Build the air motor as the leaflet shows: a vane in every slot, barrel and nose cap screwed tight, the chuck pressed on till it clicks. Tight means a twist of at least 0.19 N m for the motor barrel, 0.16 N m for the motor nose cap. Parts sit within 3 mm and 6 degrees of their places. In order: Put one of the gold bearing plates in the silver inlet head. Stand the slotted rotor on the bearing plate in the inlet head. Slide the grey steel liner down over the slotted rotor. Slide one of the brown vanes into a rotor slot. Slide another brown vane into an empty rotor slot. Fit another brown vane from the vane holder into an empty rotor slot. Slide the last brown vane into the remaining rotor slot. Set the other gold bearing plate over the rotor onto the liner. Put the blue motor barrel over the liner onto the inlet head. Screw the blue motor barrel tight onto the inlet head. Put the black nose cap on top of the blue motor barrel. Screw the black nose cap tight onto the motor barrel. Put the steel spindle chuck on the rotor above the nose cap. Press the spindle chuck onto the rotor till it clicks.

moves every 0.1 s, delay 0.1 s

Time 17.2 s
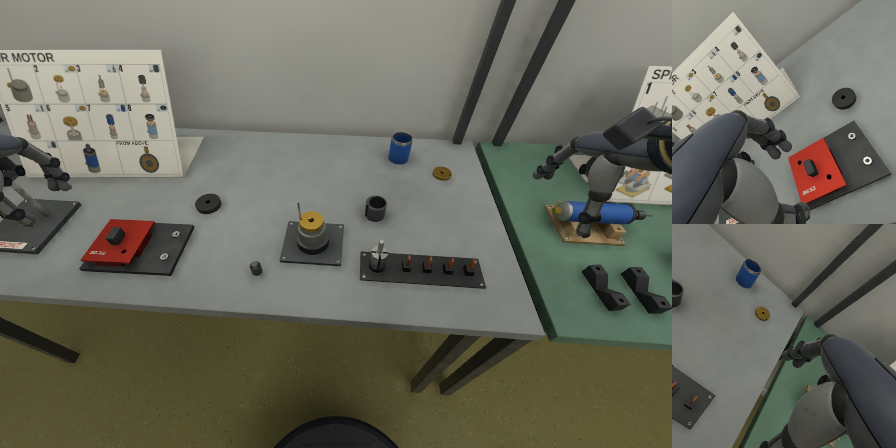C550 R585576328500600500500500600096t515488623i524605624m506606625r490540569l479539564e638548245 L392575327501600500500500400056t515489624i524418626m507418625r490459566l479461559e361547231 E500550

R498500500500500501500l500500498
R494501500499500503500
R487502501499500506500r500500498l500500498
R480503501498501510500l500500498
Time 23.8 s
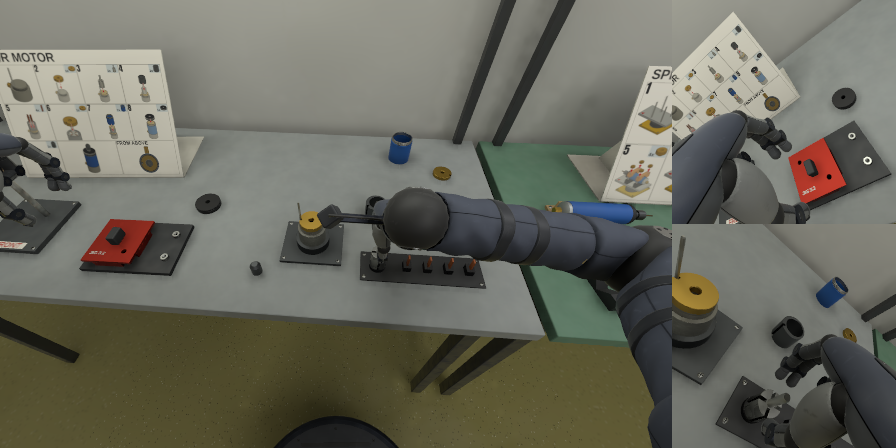C550 R521612332500600500508500600046t515516624i523578625m506578625r490541566l479539559e599579300 L392575327501600500500500400056t515489624i524418626m507418625r490459566l479461559e361547231 E500550

R500510500
R500509500
R500507499
R500505499
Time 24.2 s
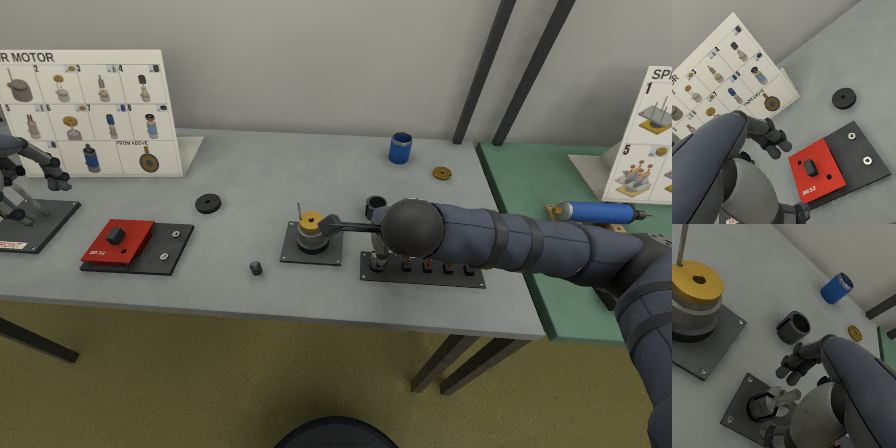C550 R521617332500600500508500600048t515515624i523578625m506578625r490540566l479539559e599581299 L392575327501600500500500400056t515489624i524418626m507418625r490459566l479461559e361547231 E500550

R500503500
R501502500
R501501500
hold
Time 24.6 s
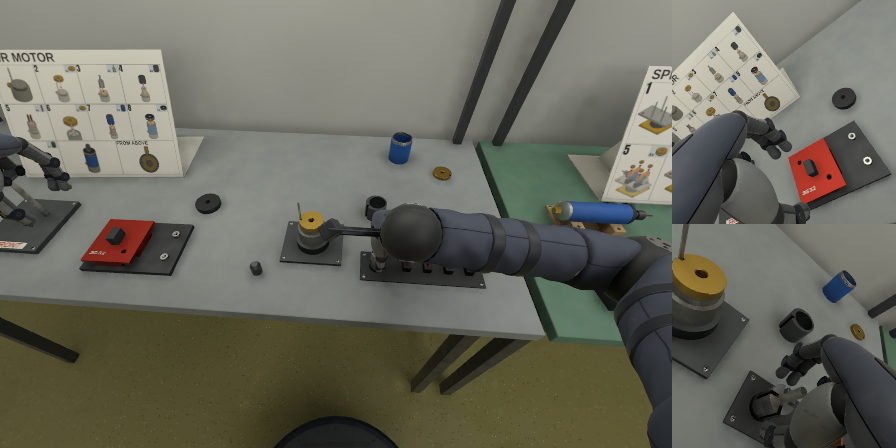C550 R521618332500600500508500600048t515515624i523578625m506578625r490540566l479539559e599582299 L392575327501600500500500400056t515489624i524418626m507418625r490459566l479461559e361547231 E500550

R500500500
hold
Rt500504500i500496500m500496500
Rt500512500i500489500m500488500
Ri500489500
Rt500510500i500489500m500489500
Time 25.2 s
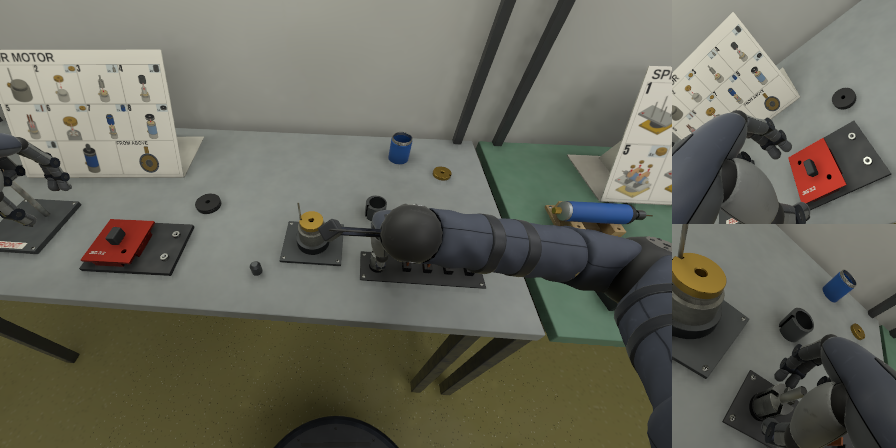C550 R521618332500600500508500600030t515524624i523569625m506569625r490540566l479539559e599582299 L392575327501600500500500400056t515489624i524418626m507418625r490459566l479461559e361547231 E500550

Rt500501500i500501500m500499500
Rt501506498i500500499m500498498r500500498l500501498
Rt501512497i499497499m500496498r500500497l500500497
Rt501513497i499495499m500494498
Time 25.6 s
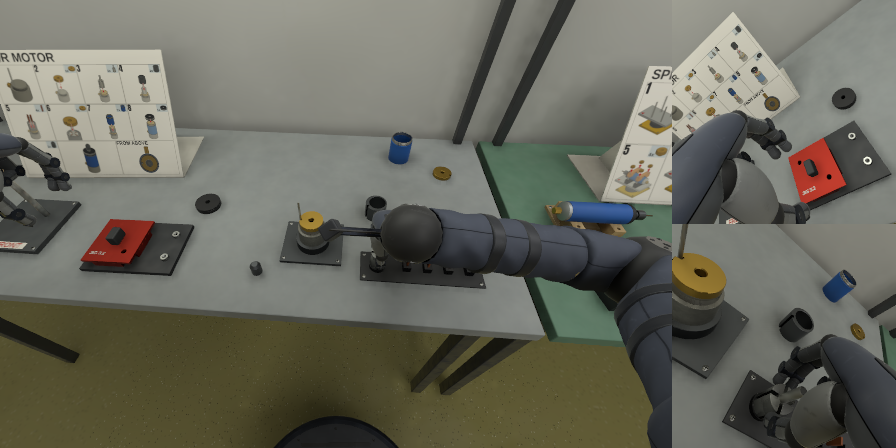C550 R521618332500600500508500600027t515526624i523568625m506568625r490540565l479539558e599582299 L392575327501600500500500400056t515489624i524418626m507418625r490459566l479461559e361547231 E500550

Rt501512497i499493499m500492498r500500497l501500497
Rt501513497r500500497
R500499500i500493498m500491497l501501498
R500493500t501514496r500500497l500500498
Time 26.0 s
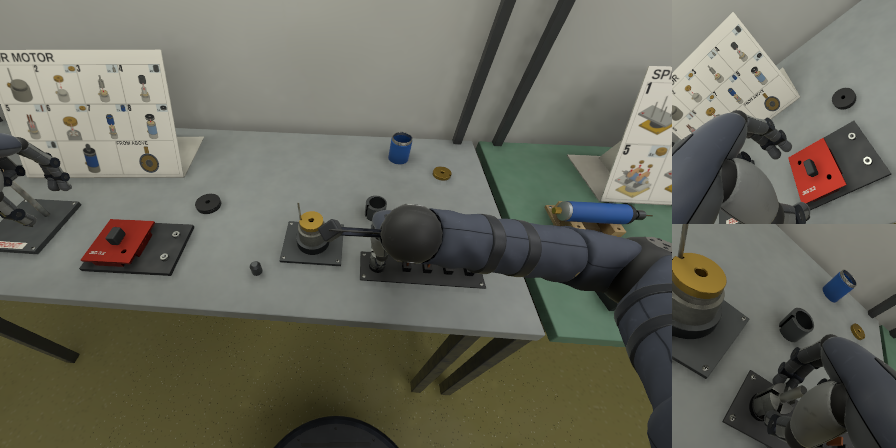C550 R521618332500600500508500600025t515527624i523567625m507567625r490540561l479540555e599582299 L392575327501600500500500400056t515489624i524418626m507418625r490459566l479461559e361547231 E500550

R499484500t501515496l500500498
R495469502m499492497r500500497l500500498e493484512
R489456505r500501498l500501498e486475519
R475452511e476458528
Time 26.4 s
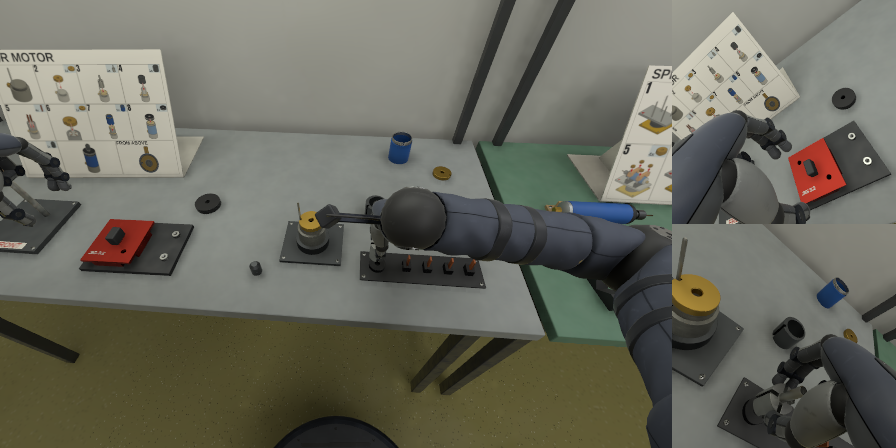C550 R519606333500600500508500600025t515527624i524567625m506567625r491540558l479540552e596575304 L392575327501600500500500400056t515489624i524418626m507418625r490459566l479461559e361547231 E500550

R462457516e466444531
R452469521r499501499l500501499e457453527
R447481524e449472521
R450496522e452492514
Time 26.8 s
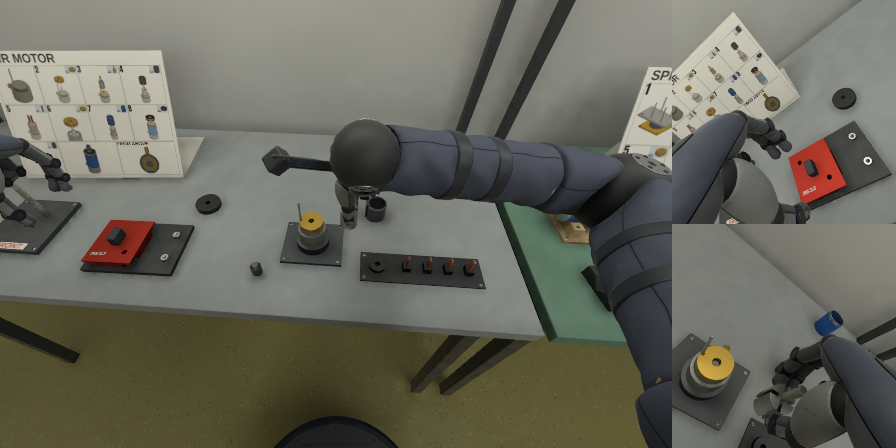C550 R500593342500600500508500600025t515527624i524567625m506567625r490541557l478541551e578557315 L392576327501600500500500400056t515489624i524418626m507418625r490459566l479461559e361547231 E500550

R457506519i499493499r500501499e458500509
R473512512
R489514505501500501500
R498509501
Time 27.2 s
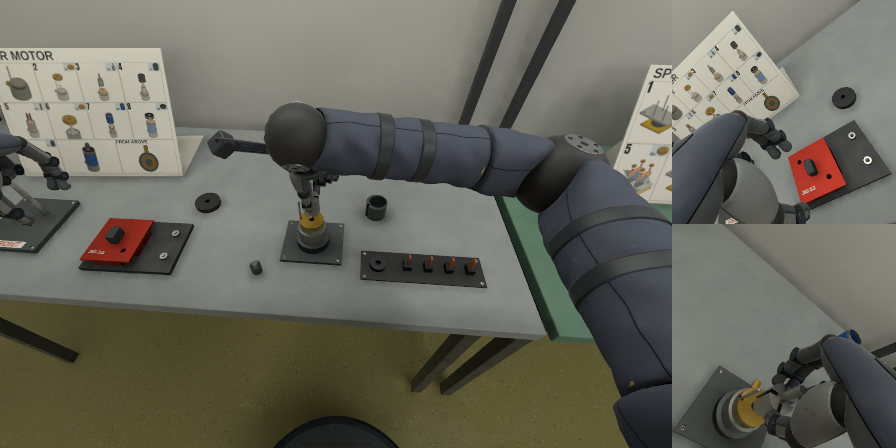C550 R488596347500600500508500600025t515527624i524566625m506567625r490542556l478541551e566558317 L392575327501600500500500400056t515489624i524418626m507418625r490459566l479461559e361547231 E500550

hold
hold
hold
R500500500501499501500
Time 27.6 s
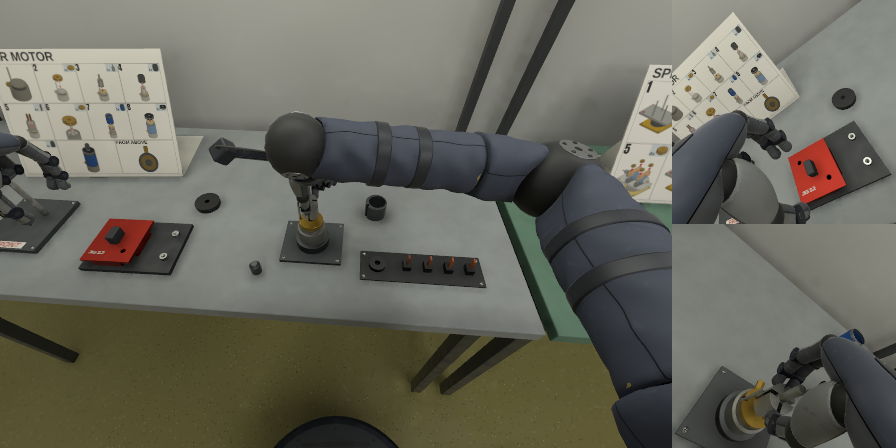C550 R487597347500600500508500600025t515527624i524566625m506567625r490542556l478541551e566558317 L392575327501600500500500400056t515489624i524418626m507418625r490459566l479461559e361547231 E500550

R501501500
R501503499501499501500
R500504499
R500505500500499500500
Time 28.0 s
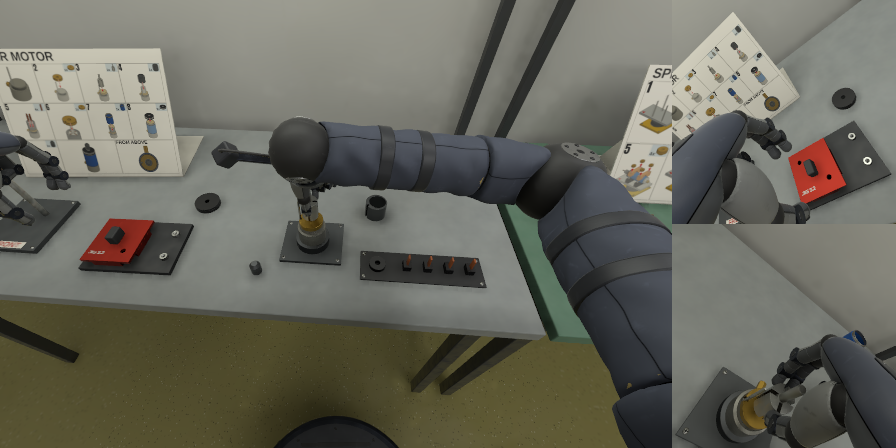C550 R487598347498600502507499600025t515527624i524566625m506567625r490542556l478541551e567560317 L392575327501600500500500400056t515489624i524418626m507418625r490459566l479461559e361547231 E500550

R500504500
hold
hold
hold
hold
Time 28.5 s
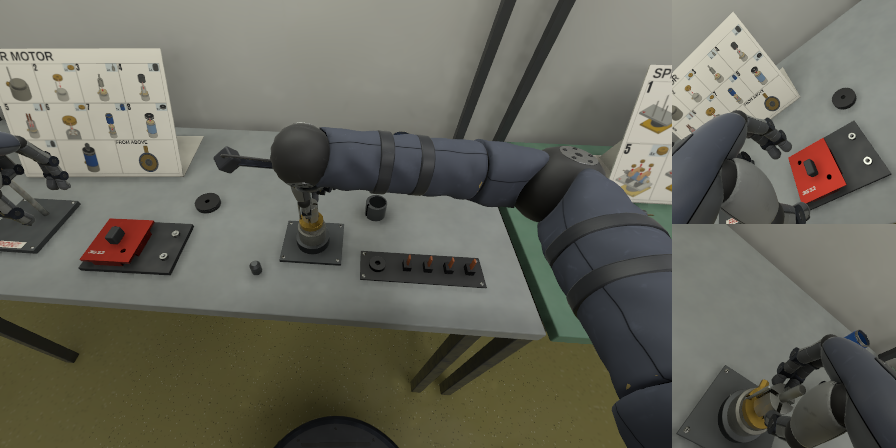C550 R487600347499600501506499600025t515527624i524566625m506567625r490542556l478541551e567560317 L392575327501600500500500400056t515489624i524418626m507418625r490459566l479461559e361547231 E500550

R500500500
R500501500
R500502500
R500502499
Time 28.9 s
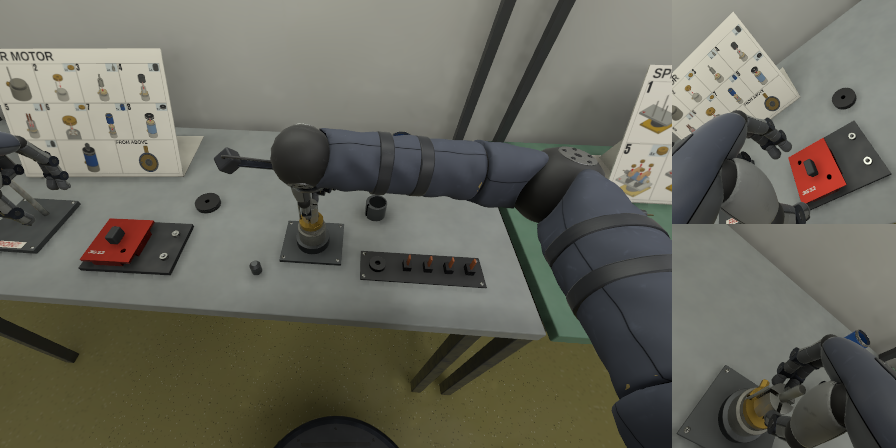C550 R487600348499600501506499600025t515527624i524566625m506567625r490542556l478541551e567561317 L392575327501600500500500400056t515489624i524418626m507418625r490459566l479461559e361547231 E500550

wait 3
Rt500508498i499496499m500496499
R500499500t501500500i500499500m500499500
R500498500t500498500i500502500m500502500
R500497500t500497500i500503500m500503500
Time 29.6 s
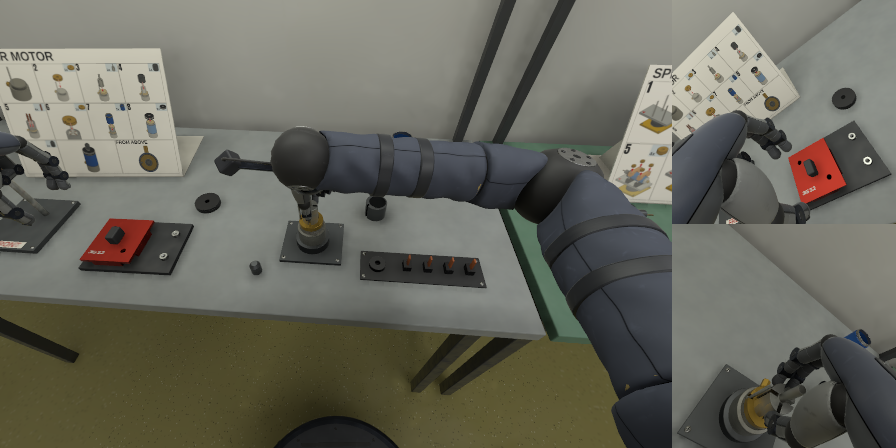C550 R487601347499600501506499600027t515525624i524567625m506567625r490542556l478541551e567561317 L392575327501600500500500400056t515489624i524418626m507418625r490459566l479461559e361547231 E500550

R500492500t500497500i500504500m500504500
R501484500t500493500i500509500m500508500r500499502l500499501
R503470501499499500500t500485500i500516500m500515500l501497503
R507459504499497500500t500486500i500514500m500514500r500499506l500498505e506476501
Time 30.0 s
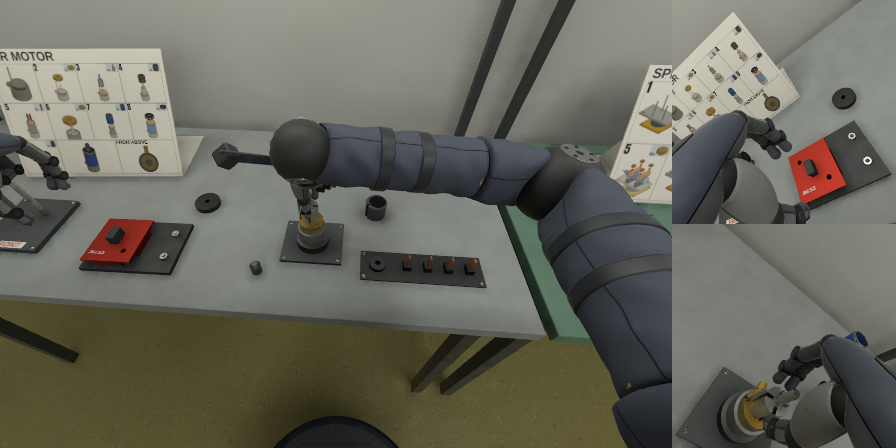C550 R488595347499600501506499600039t515520624i524574625m506574625r490541557l478541551e567557317 L392575327501600500500500400056t515489624i524418626m507418625r490459566l479461559e361547231 E500550

R524462514500491500500r500499504e527479496 Le500497499
R541473524500485500500l500500503e546490490
R553487531500481500500t500498500r500500502e556497484
R556499532500479499500r500500502l501500502
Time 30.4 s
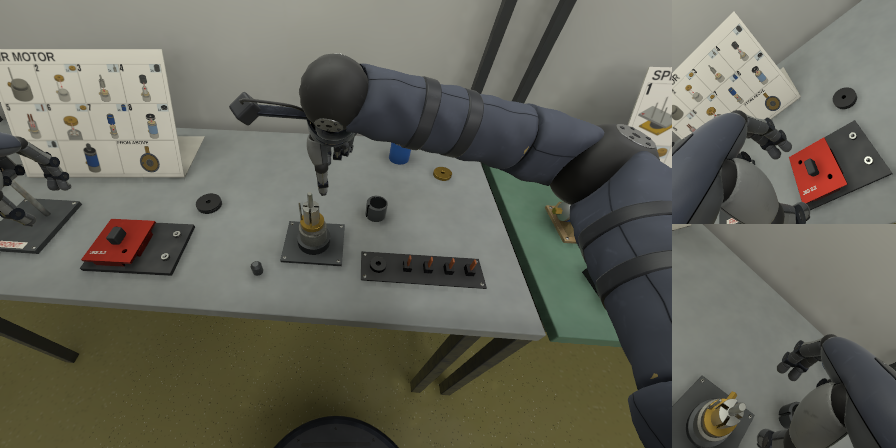C550 R500582355499600501490499599063t515508624i524586625m506586625r490540562l478539556e584553314 L392576327501600500500500400056t515489624i524418626m507418625r490459566l479461559e361547231 E500550

R552512531500480499500r500500502
R544525527500482500500r500500502l500500502
R531538519500487500500r500500502l500500502
R518542511500493500500r500500502
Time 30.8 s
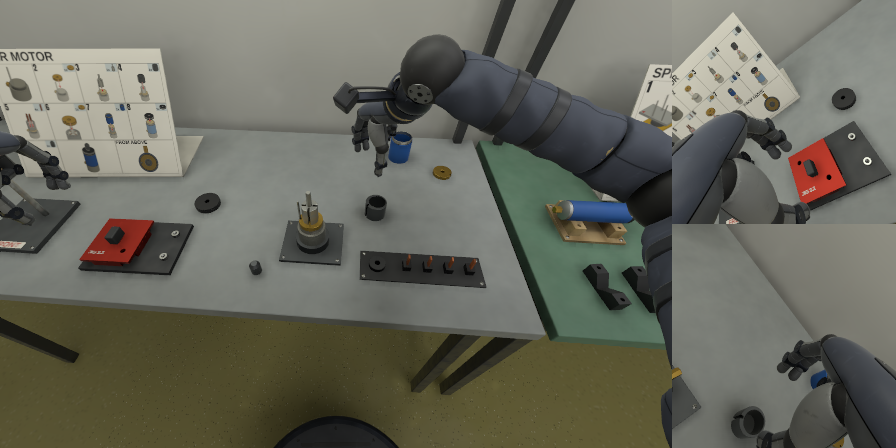C550 R521588367499600500463500593064t515507624i524586625m506586625r490540564l479539558e600559305 L392575327501600500500500400056t515489624i524418626m507418625r490459566l479461559e361547231 E500550

R508535505500497500500
R503523501
R500510500
R500503499
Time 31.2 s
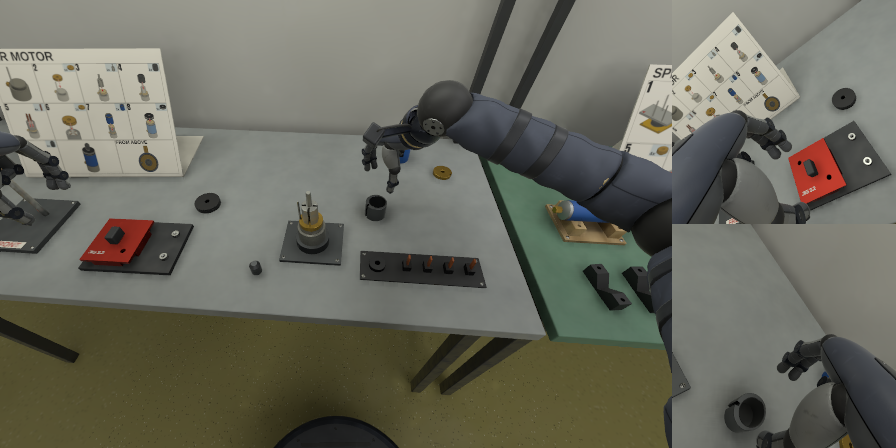C550 R524601369500600500458500591064t515507624i524586625m506586625r490540566l479539559e602564303 L392575327501600500500500400056t515489624i524418626m507418625r490459566l479461559e361547231 E500550

hold
R500500500
R500501500
R500508500
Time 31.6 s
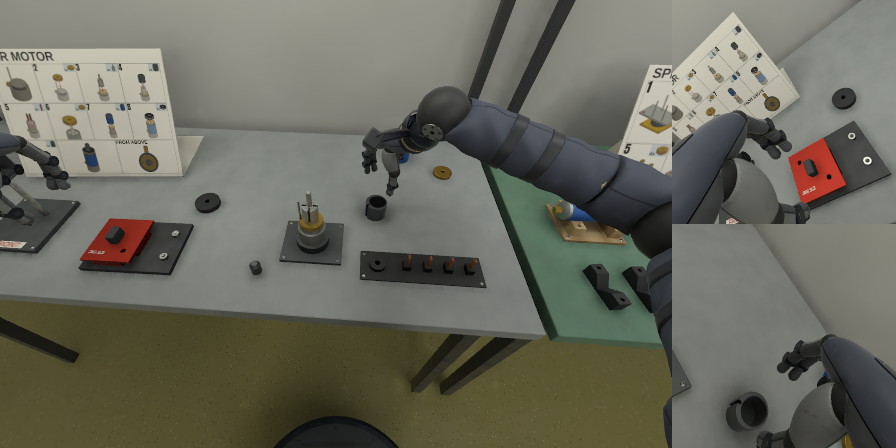C550 R524602369499600500459500591064t515507624i524586625m506586625r490540566l479539559e602564303 L392575327501600500500500400056t515489624i524418626m507418625r490459566l479461559e361547231 E500550

R500518500e501504498
R501530500
R501539500
R501536500
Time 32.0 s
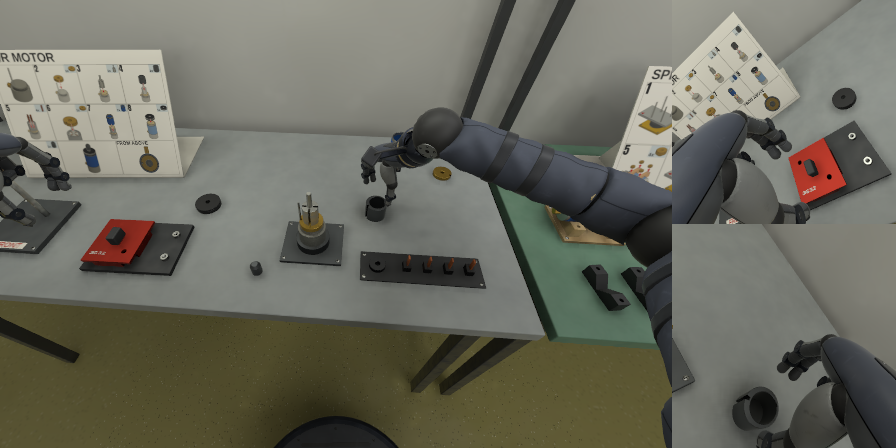C550 R524614369500600500459500591064t515507624i524586625m506586625r490540566l479539559e602569302 L392575327501600500500500400056t515489624i524418626m507418625r490459566l479461559e361547231 E500550

R500524500
R500512499
hold
hold
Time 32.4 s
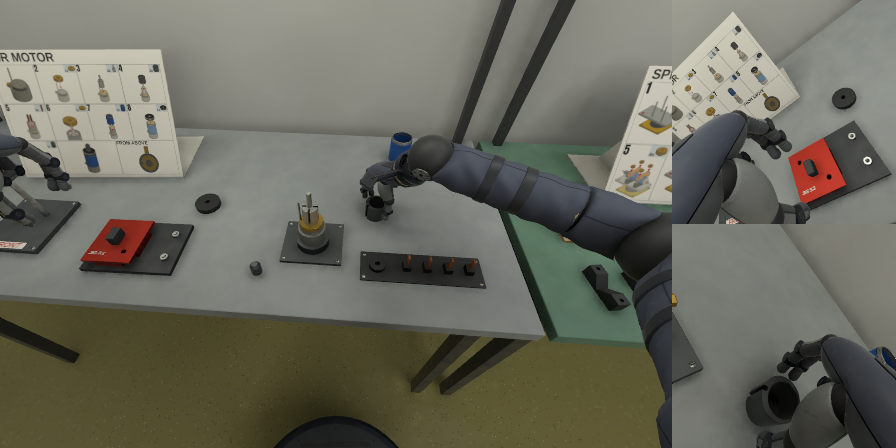C550 R524621369500600500459500591064t515507624i524586625m506586625r490540566l479539559e601573301 L392575327501600500500500400056t515489624i524418626m507418625r490459566l479461559e361547231 E500550

R500500500500500499500
hold
hold
R500499500t500505500i500496500m500496500
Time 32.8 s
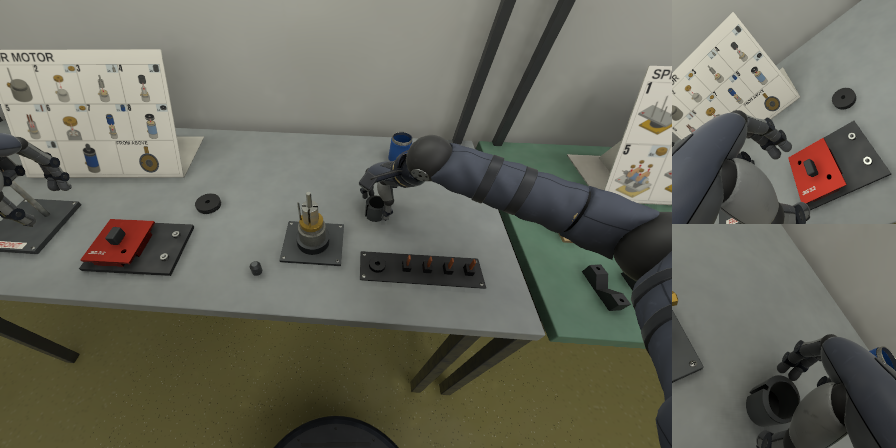C550 R524621369500600500459500591064t515507624i524586625m506586625r490540566l479539559e601573301 L392575327501600500500500400056t515489624i524418626m507418625r490459566l479461559e361547231 E500550

Rt500513500i500488500m500488500
Rt500513500m500488500
Rt500501500i499500500m500499500
Rt500504499i499499499m500500499r500500499l500500499
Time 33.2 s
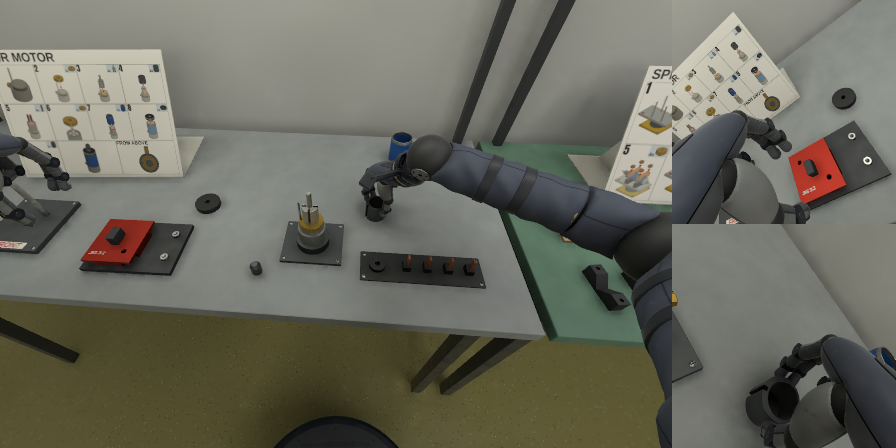C550 R524621369500600500459500591045t515516624i524577626m506577626r490540566l479539559e601573302 L392575327501600500500500400056t515489624i524418626m507418625r490459566l479461559e361547231 E500550

Rt501511498i499496499m500497498r500500497l501500498
Rt501518497i499490499m500491498l501500497
Rr500500497
R500499500t501516498i499490499m500491499r500500497l501500497
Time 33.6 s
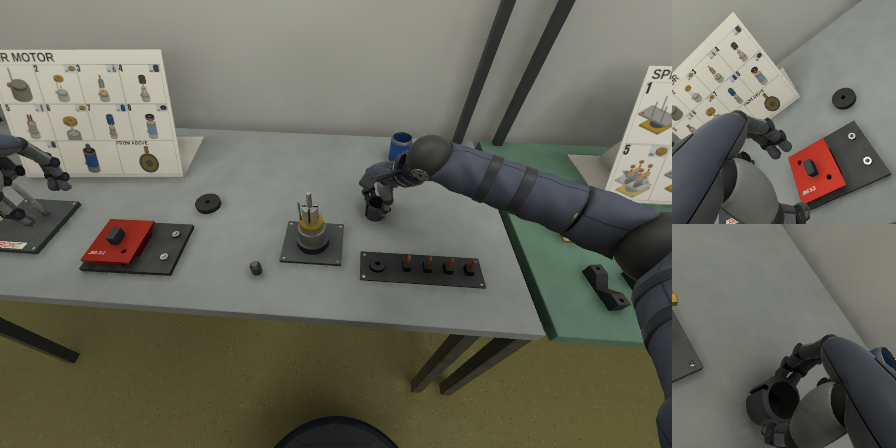C550 R524621369500600500459500591043t515519624i523576625m506576625r490540563l479539557e601573302 L392575327501600500500500400056t515489624i524418626m507418625r490459566l479461559e361547231 E500550

R500493500r500500497
R500485500t501516497m500492498r500500497l500500498
R499470500t501517497r500500497l500500498
R497457498500501500500
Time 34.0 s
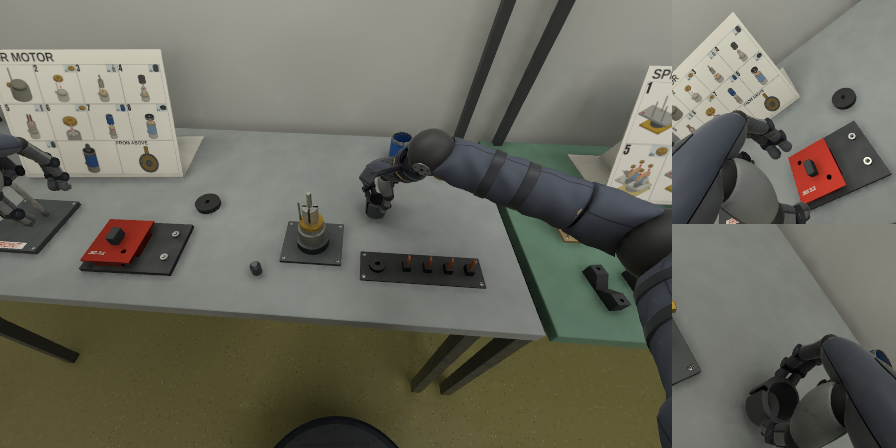C550 R524615369500600500459500591042t515518624i523576625m506575625r491540559l479539554e601570302 L392575327501600500500500400056t515489624i524418626m507418625r490459566l479461559e361547231 E500550

R493446496500503500500i500492499r500501498l500501498e497474508
R489442493500505500500e492471511
R481443488500508500500e486473513
R472450483500511500500r499501499l500501499e477475516
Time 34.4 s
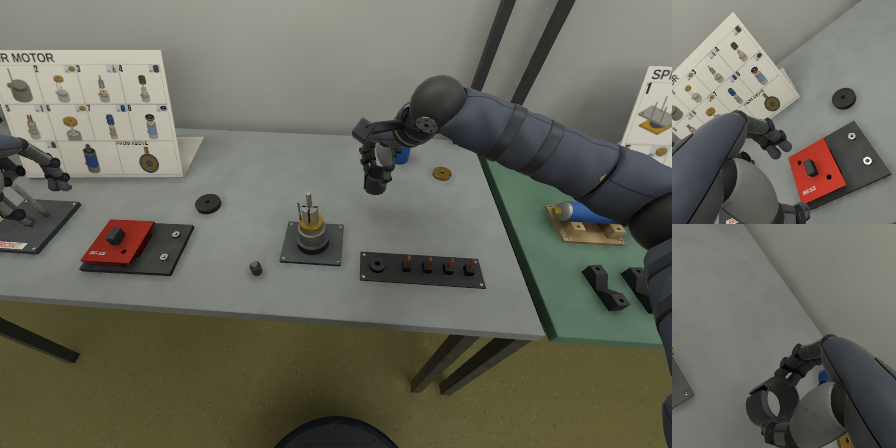C550 R519591366500600500466500594042t515518624i524576626m506576625r491541558l479540552e598559306 L392575327501600500500500400056t515489624i524418626m507418625r490459566l479461559e361547231 E500550

R461462477500515500500e467477519
R453475472500518500500e455481521
R451486471500520500500r500501499l500501499e448485520
R453493472500519500500e445488516
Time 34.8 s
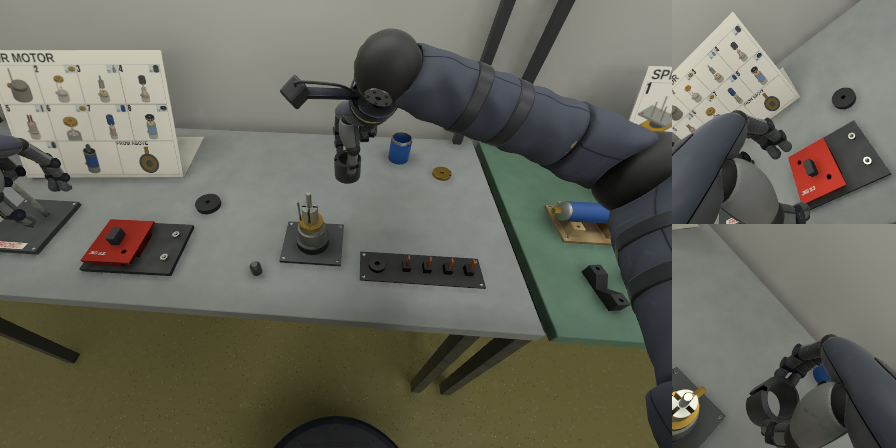C550 R500580355499600500491500600042t515518624i524576626m506576625r490542557l478541551e581551315 L392576327501600500500500400056t515489624i524418626m507418625r490459566l479461559e361547231 E500550

R461506476500516500500e452493511
R471516482500512500500e465493506
R486519491499507500500e483496502 Le500502500
R496516497e496503501
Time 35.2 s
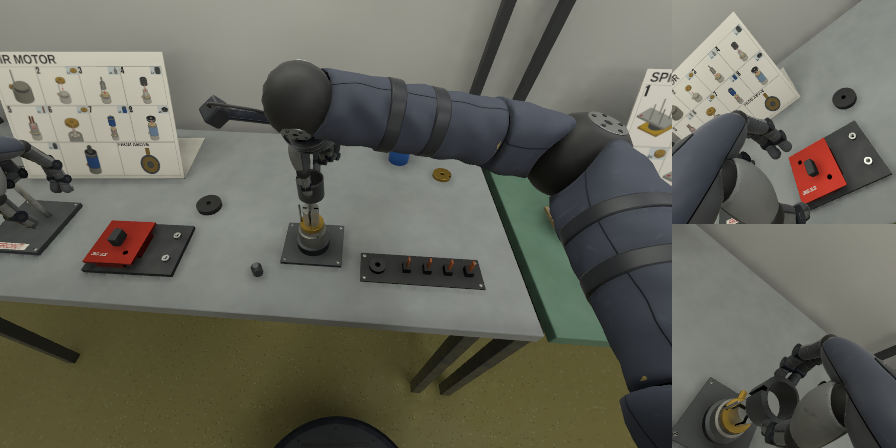C550 R488585348500600500509500600042t515518624i524576626m506576625r490542556l478542551e566549318 L392576327501600500500500400056t515489624i524418626m507418625r490459566l479461559e361547231 E500550

R501509500e501504500 Le500503501
hold
hold
hold
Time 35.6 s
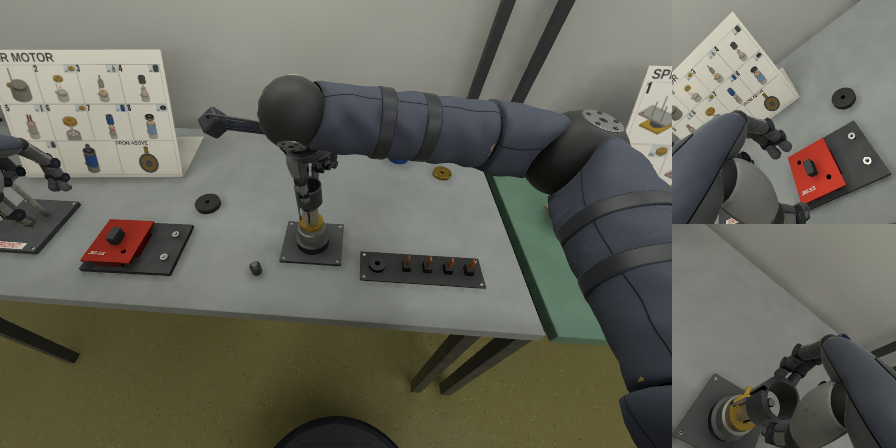C550 R488587347500600500509500600042t515518624i524576626m506576625r490542556l478542551e566549318 L392575327501600500500500400056t515489624i524418626m507418625r490459566l479461559e361547231 E500550

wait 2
R500500500
R500501499500501501500
R500503499500502501500
R500504499
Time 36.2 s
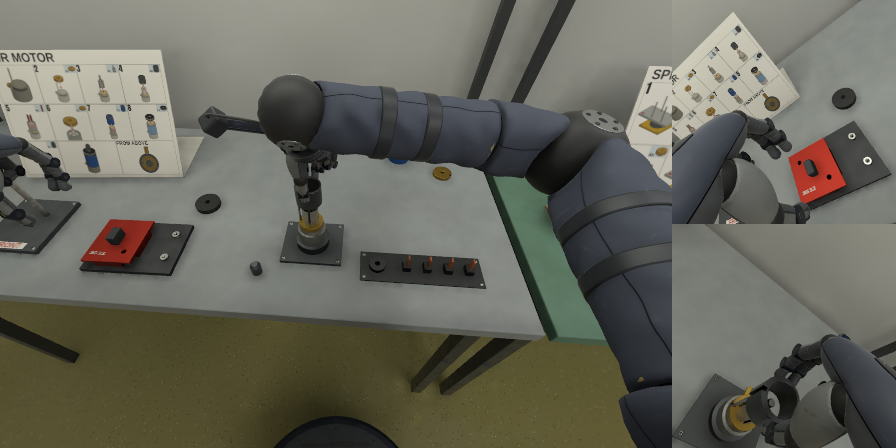C550 R488588347499600500510500599042t515518624i524576626m506576625r490542556l478542551e566550318 L392576327501600500500500400056t515489624i524418626m507418625r490459566l479461559e361547231 E500550

R500504500
R500503500
hold
hold
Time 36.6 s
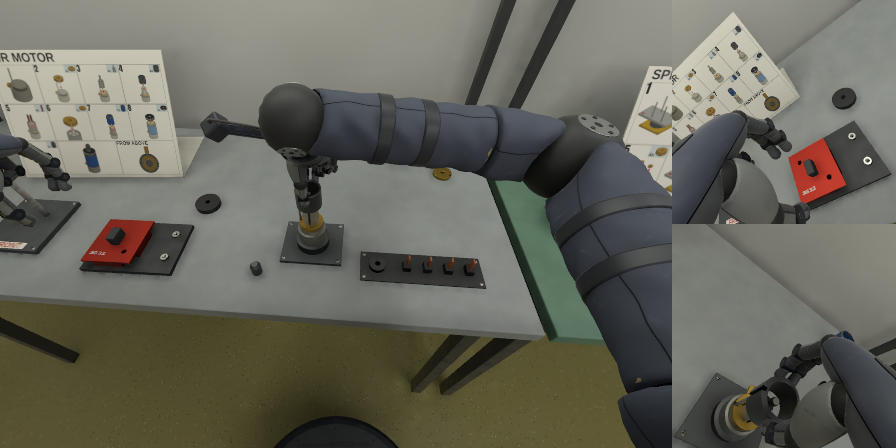C550 R488590347499600500511500599042t515518624i524576626m506576625r490542556l478542551e566551318 L392576327501600500500500400056t515489624i524418626m507418625r490459566l479461559e361547231 E500550

hold
Rt502517496i498491498r500501500
R501500500
R500502500
R500506499500501500500
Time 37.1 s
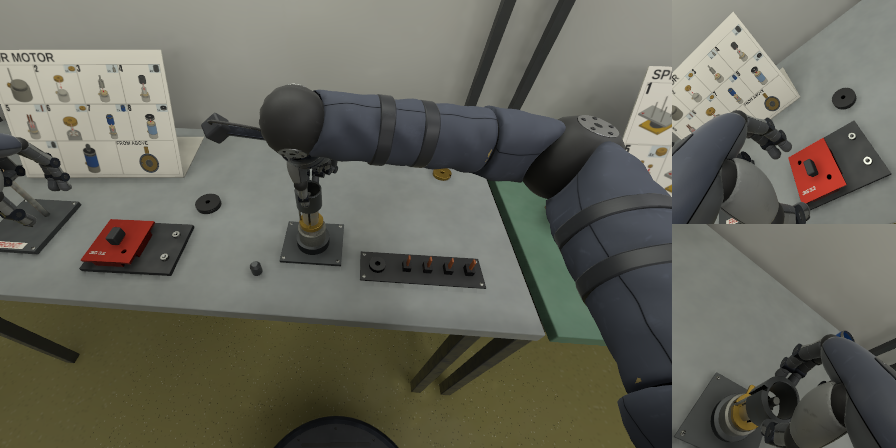C550 R488590347499600500511500599042t515518624i523576625m506575625r490543556l478542551e566551318 L392575327501600500500500400056t515489624i524418626m507418625r490459566l479461559e361547231 E500550

R500511499
R500516500
R500518500
R500517500
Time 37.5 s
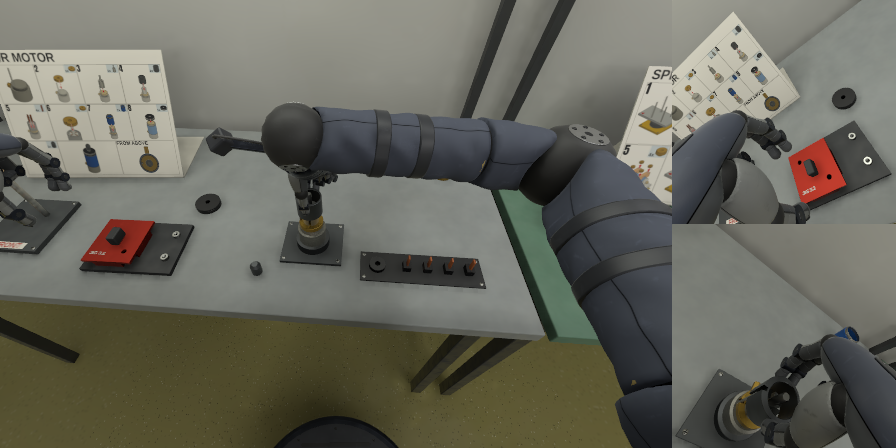C550 R488596347499600500512501599042t516518624i523576625m506575625r490543556l478542551e566555318 L392575327501600500500500400056t515489624i524418626m507418625r490459566l479461559e361547231 E500550

R500513500
R500508500
R500503500
hold
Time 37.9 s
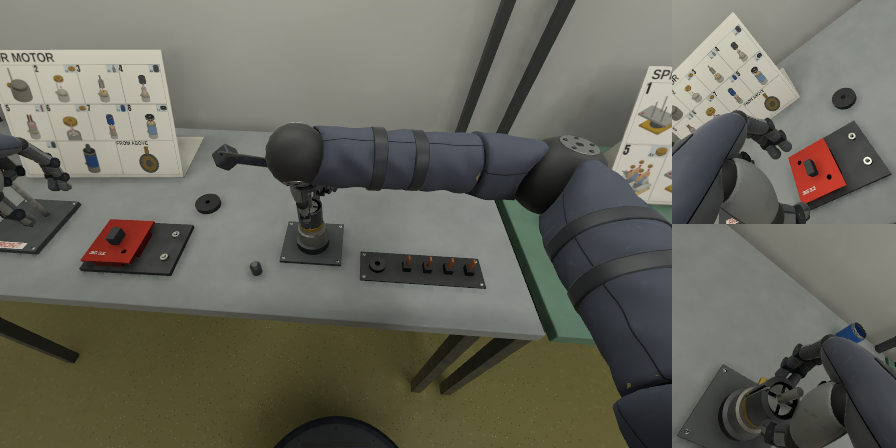C550 R488601347499600500512500599042t515518624i523576625m506575625r490543556l478542551e566557318 L392575327501600500500500400056t515489624i524418626m507418625r490459566l479461559e361547231 E500550

hold
Rt501513498i500494499m500495499
Rt500504500i500498500m500498500
Rt500499500i500501500m500501500
R500497499t500498500i500502500m500502500
R500490499t500497500i500503500m500503500
R500483500t500496500i500504500m500504500e499487501
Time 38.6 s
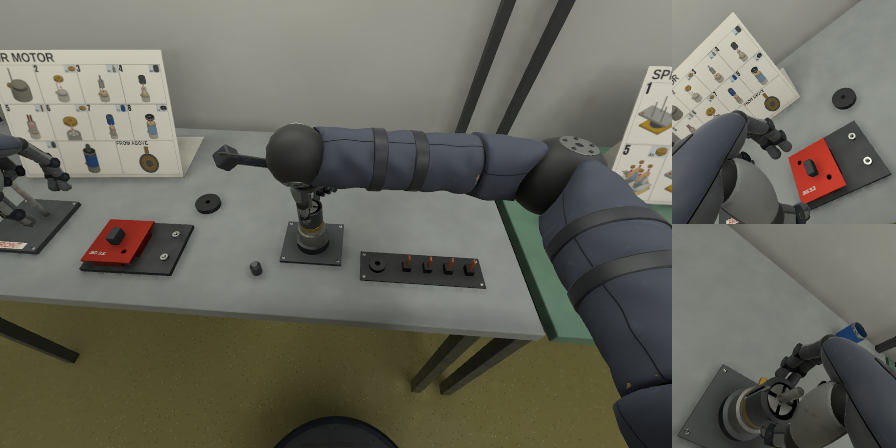C550 R488600347499600500512500599047t515516624i523578625m506577625r490543556l478542551e566556318 L392576327501600500500500400056t515489624i524418626m507418625r490459566l479461559e361547231 E500550

R500472500t500495500i500504500m500504500r500499502l500499504
R501463500t500497500r500498506l500499503
R500467500r500499504l501498506e499476500
R500478499m500501500l500500503e501474499 Le500498499
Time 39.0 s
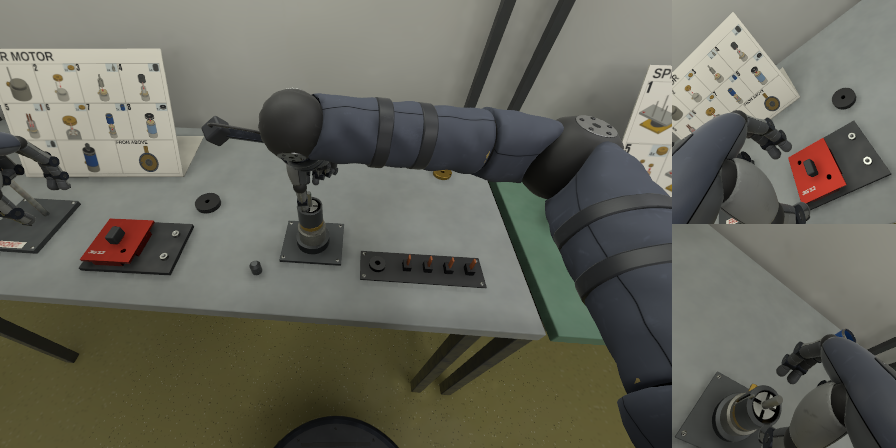C550 R488587347499600500512500599055t515512624i523582625m506582625r490541560l478541554e566547318 L392575327501600500500500400056t515489624i524418626m507418625r490459566l479461559e361546231 E500550

R501489499r500498503l500500503e500484499
R501497500r500498504l500500502e502494499
Re500499500
Rr500500502
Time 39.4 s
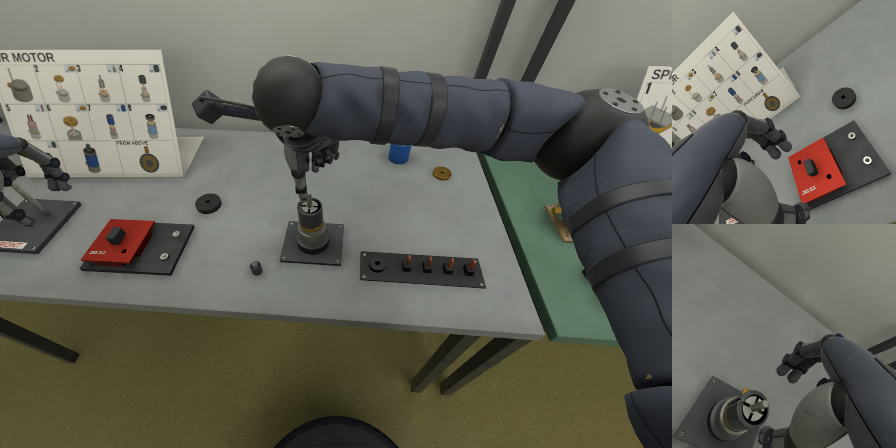C550 R488583347499600500512500599056t515511624i523582625m506582625r490539564l478540558e566543318 L392575327501600500500500400056t515489624i524418626m507418625r490459566l479461559e361546231 E500550

Rl500500501
Rr500501501
Rt500497501i500504501m500495498
Rt500490501i497512501m499482489
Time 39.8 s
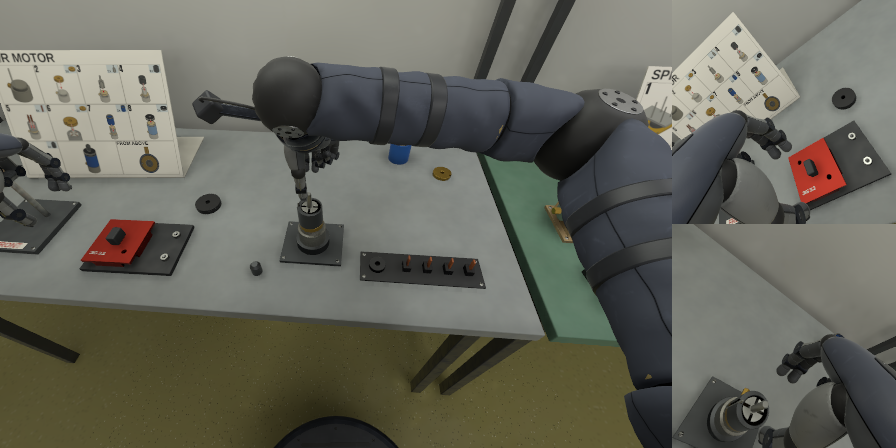C550 R488583347499600500512500599056t515511624i523582625m506582625r490540565l478540559e566544318 L392576327501600500500500400056t515489624i524418626m507418625r490459566l479461559e361547231 E500550

Rt500483500i495516500m499468472
Rt500481498i494516498m500468460l501499501
Rt500486498i494513498m501481462
hold
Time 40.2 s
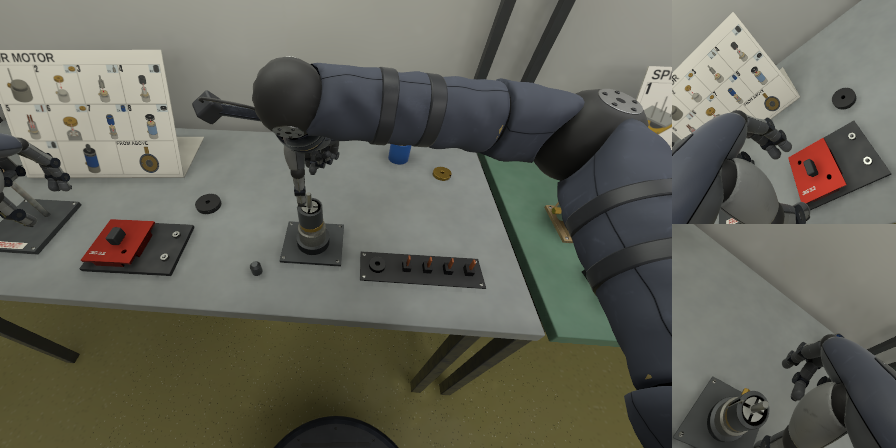C550 R488583347499600500512500599066t515493624i518600625m505547591r490540566l479539559e566544318 L392576327501600500500500400056t515489624i524418626m507418625r490459566l479461559e361547231 E500550

hold
Rm500500497
Rt500503501i500496501
R502499500501499500500t500511501i500488501
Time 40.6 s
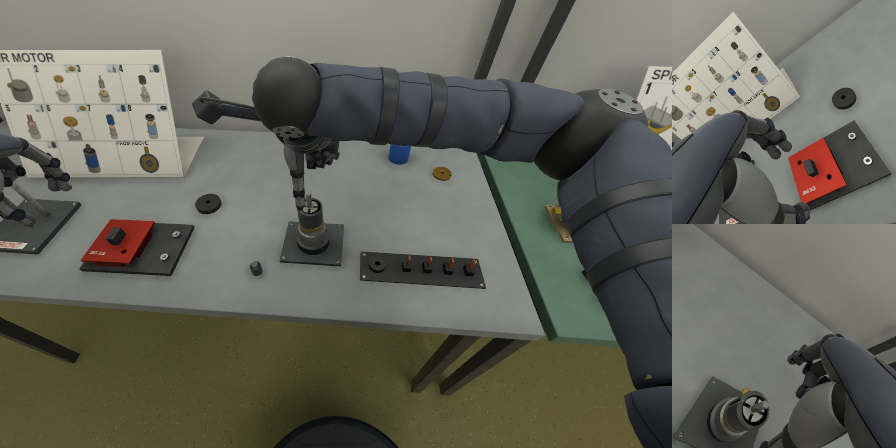C550 R488583347499600500512500599071t515488623i515604624m506544575r490540566l479539560e566544318 L392576327501600500500500400056t515489624i524418626m507418625r490459566l479461559e361547231 E500550

R504498499501497501500i500488501
R507497497500494501500t500513500i500491499
R511498496500491500500t500511500i500491500
R515499495500488501500t500513500i500488500
